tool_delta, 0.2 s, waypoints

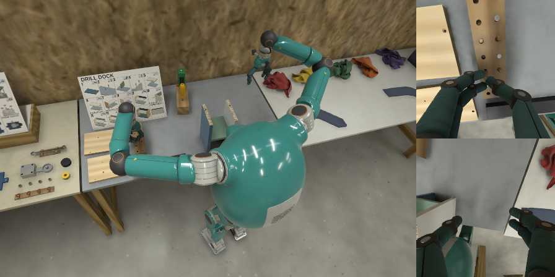R 316 922 1059, 0 100 0, 85 0 52, 84, tips 0 -51 146, 12 49 147, -12 50 147. L -309 1167 817, 1 100 0, 100 -1 10, 0, tips 0 8 145, 12 -9 147, -12 -4 146. Base. Camera 1235, 5 81 58, 100 -7 0

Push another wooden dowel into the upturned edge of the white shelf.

R500500500500500500501t500500500i500500500m500500500 L501514475500500500500t500496499i500506498m500500500 B500500500
